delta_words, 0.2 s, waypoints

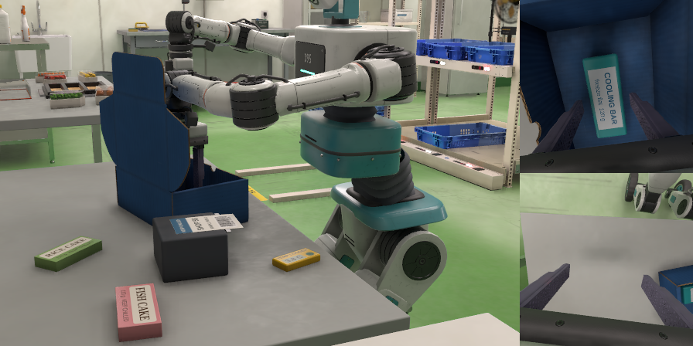R -216 303 1746, 0 100 0, 26 0 -97, 128. L -185 429 1406, 0 100 0, -81 0 -59, 82. Base. Camera 473, 0 26 97, 100 0 0

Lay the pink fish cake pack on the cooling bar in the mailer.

R right 0 L right 1 up 44 near 1 tipaway 0 B499500500
